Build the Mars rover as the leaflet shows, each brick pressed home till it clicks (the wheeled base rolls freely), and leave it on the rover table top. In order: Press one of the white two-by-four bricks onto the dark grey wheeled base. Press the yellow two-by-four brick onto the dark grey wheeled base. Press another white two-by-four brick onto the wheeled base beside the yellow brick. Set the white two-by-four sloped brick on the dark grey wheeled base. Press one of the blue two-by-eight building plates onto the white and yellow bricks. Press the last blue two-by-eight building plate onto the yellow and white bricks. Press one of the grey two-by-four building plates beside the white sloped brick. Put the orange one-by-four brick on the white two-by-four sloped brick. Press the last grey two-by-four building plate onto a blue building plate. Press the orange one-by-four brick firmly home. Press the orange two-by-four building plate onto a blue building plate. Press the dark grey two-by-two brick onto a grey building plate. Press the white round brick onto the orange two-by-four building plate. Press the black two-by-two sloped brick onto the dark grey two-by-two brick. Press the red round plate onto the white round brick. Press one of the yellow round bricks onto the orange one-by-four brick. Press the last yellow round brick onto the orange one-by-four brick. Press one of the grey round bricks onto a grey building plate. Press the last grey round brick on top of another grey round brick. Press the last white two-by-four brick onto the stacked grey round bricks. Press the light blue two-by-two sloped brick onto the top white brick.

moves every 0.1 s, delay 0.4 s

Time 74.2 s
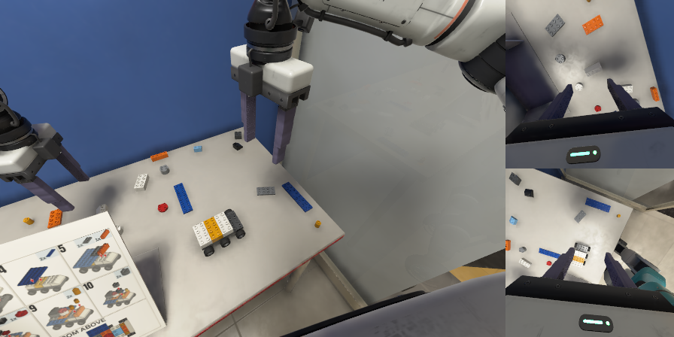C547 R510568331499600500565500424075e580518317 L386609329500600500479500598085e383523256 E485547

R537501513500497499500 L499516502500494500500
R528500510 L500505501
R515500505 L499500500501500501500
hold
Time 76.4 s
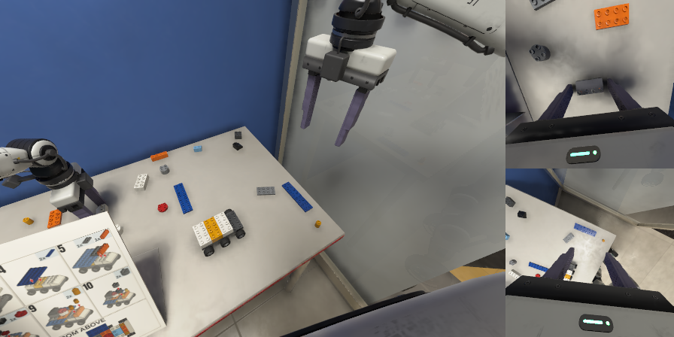C547 R540567342500600500571500429075e604522308 L382640332500600500453500588085e388541264 E485547

L500500500500500500490
L500499500500500500490
L500493500500500500490
L500486500
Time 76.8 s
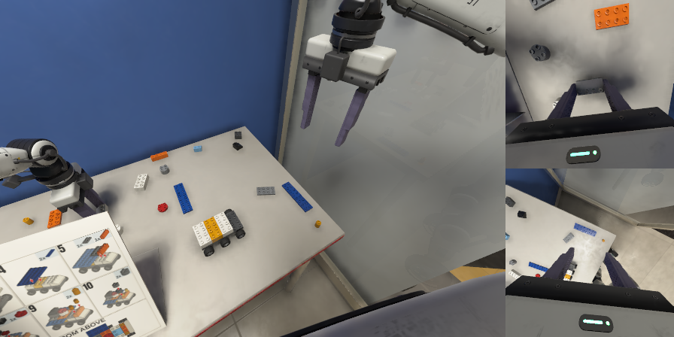C547 R540567342500600500571500429075e604522308 L382640332500600500453500588063e388541264 E485547

L500482500
L500484500
L500490500
hold
hold
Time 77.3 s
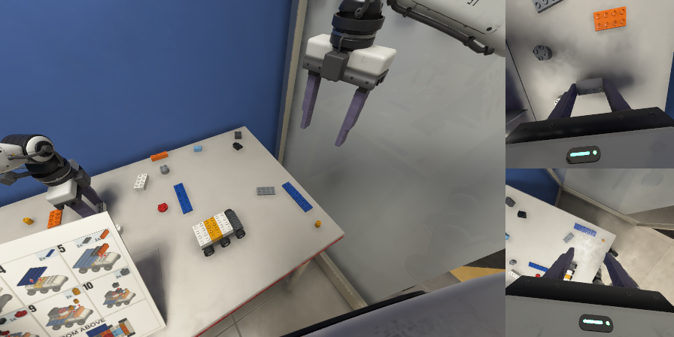C547 R540567342500600500571500429075e604522308 L382636332500600500453500588063e387539263 E485547

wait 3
L502488499500507500500
L505475497500514500500
L508465495500520500500
L510460493499524499500
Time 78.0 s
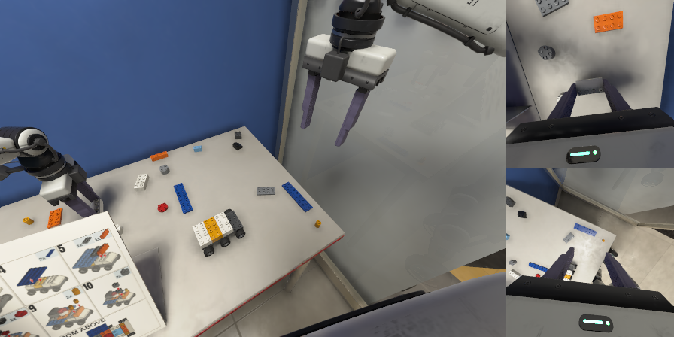C547 R540567342500600500571500429075e604522308 L382633332500600500453500588063e386537263 E485547

L514457491499526499500
L518457488499528500500e494477486
L524461484500528500500e494477485
L530468481499528500500
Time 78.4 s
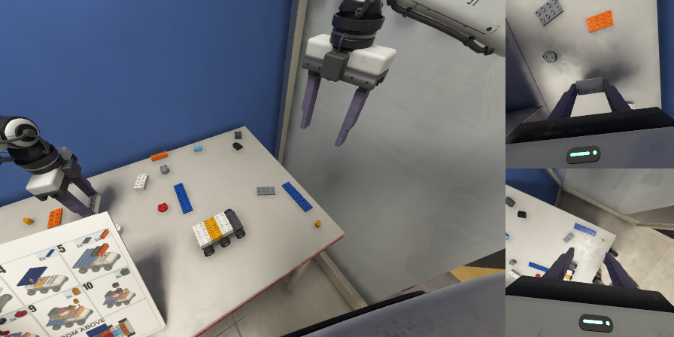C547 R540567342500600500571500429075e604522308 L384624331499600501470499595063e384532259 E485547

L536480478499528500500
L540492476499528499500
L541498475499527499500
L539500476499525499500
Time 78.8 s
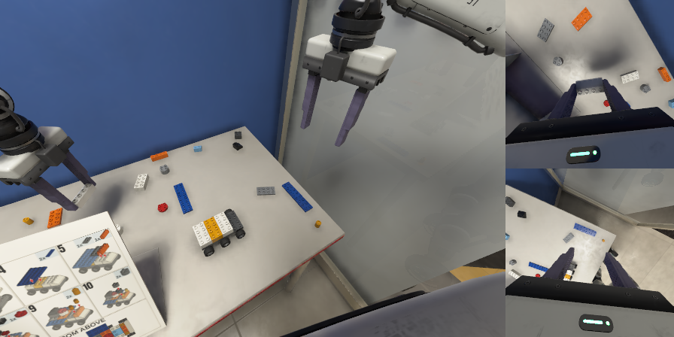C547 R540567342500600500571500429075e604522308 L392605326500600501511499599063e381522253 E485547

L533500480499522500500
L525501485499517500500
L514501491500509499500
L505500497500503499500
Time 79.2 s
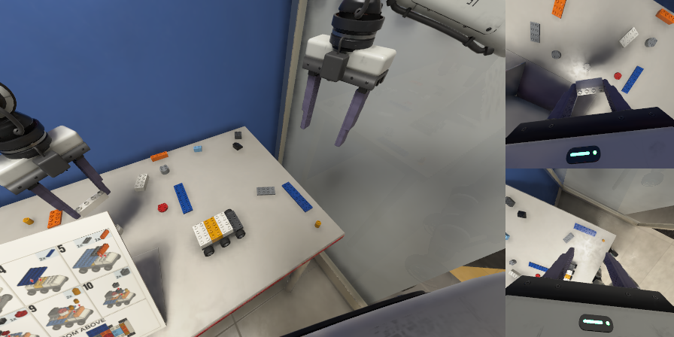C547 R540568342500600500571500429075e604522308 L409600316500600501551500586063e379519248 E485547

hold
hold
hold
B500500493
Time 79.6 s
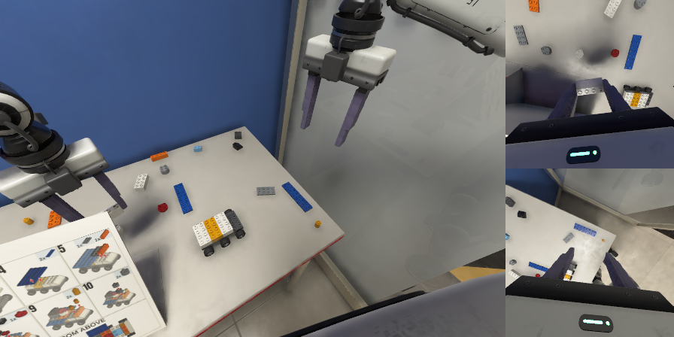C547 R540568342500600500571500429075e604522308 L420600309499600500571500570063e379518248 E485547

B500500479
R501500500 L501500500 B500500464
R502500500 B500500451
R502500500 L501500501 B500500441
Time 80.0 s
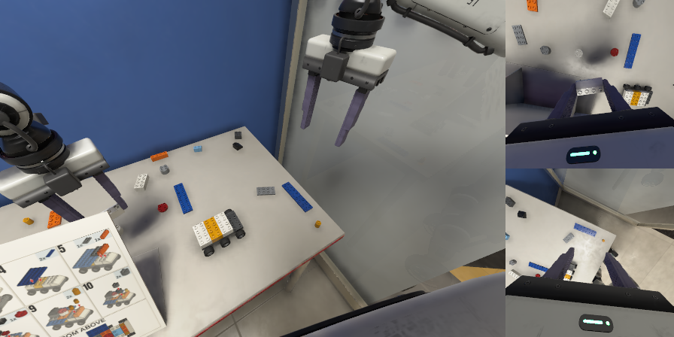C547 R540568342500600500571500429075e604522308 L420600309500600500571500570063e379519248 E485547

L501500501 B500500434
B500500429
B500500427
B500500430
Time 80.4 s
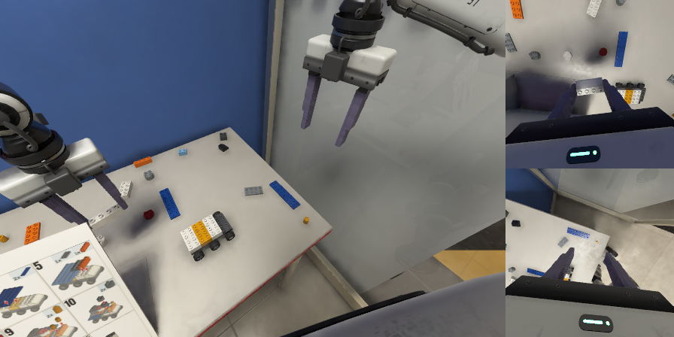C547 R541568342500600500571500429075e604522308 L420600309500600500571500570063e379519248 E485547

B500500435
B500500443
B500500454
B500500468
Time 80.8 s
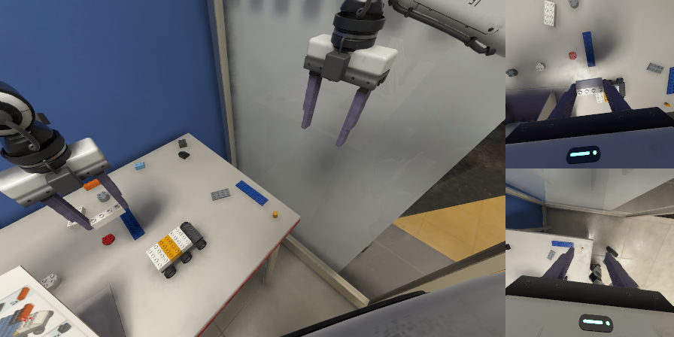C547 R541567342500600500571500429075e604522308 L420600309500600500571500570063e379518248 E485547

R499500500 L499500499 B500500482
hold
R498500500 L498500499
L499500500
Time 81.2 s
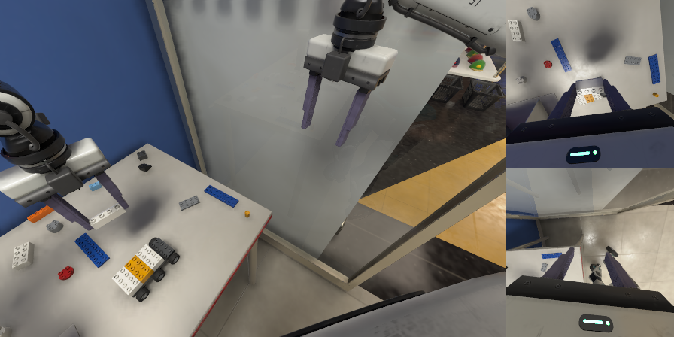C547 R541568342500600500571500429075e604522308 L420600309500600500571500570063e379518248 E485547

hold
hold
hold
hold
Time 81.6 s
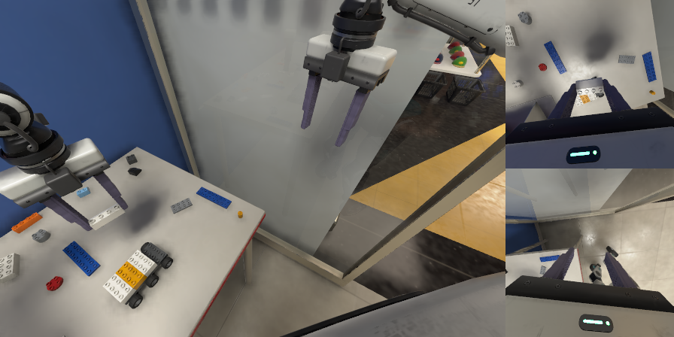C547 R540568342500600500571500429075e604522308 L420600309500600500571500570063e379519248 E485547

L510500495500511500500
L521500490500523500500
L526502488500528500500
L525505489500529500500
